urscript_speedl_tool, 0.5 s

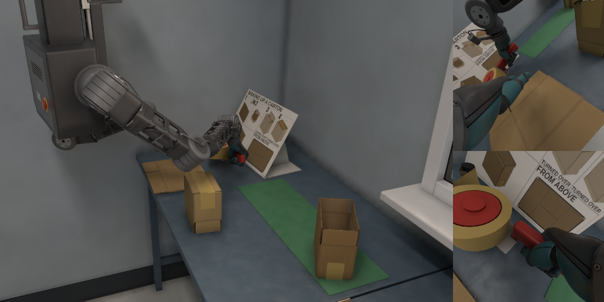R 30 811 1618, -29 94 -17, 77 33 54, 0, tips 37 76 97, 20 40 77, 5 35 67, -9 30 64. L -229 763 1598, -12 99 -1, -99 -12 -11, 30, tips 55 -104 75, 26 -144 97, 4 -153 102, -18 -145 98. Base. Camera 1652, 0 41 91, 100 -1 0

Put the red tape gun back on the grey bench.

speedl(in_tool([-0.006, 0.029, 0.052, 0.00, 0.00, 0.00]), a=5) # right
rq_move(255) # right
set_thumb([0.000, 0.000, 0.000]) # right
set_index([0.000, 0.000, 0.000]) # right
set_middle([0.000, 0.000, 0.000]) # right
set_ring([0.000, 0.000, 0.000]) # right
speedl(in_tool([0.000, 0.000, 0.000, 0.00, 0.00, 0.00]), a=5) # left
rq_move(177) # left
set_thumb([0.000, 0.000, 0.000]) # left
set_index([0.000, 0.000, 0.000]) # left
set_middle([0.000, 0.000, 0.000]) # left
set_ring([0.000, 0.000, 0.000]) # left
set_base([0.000, 0.000, 0.000])
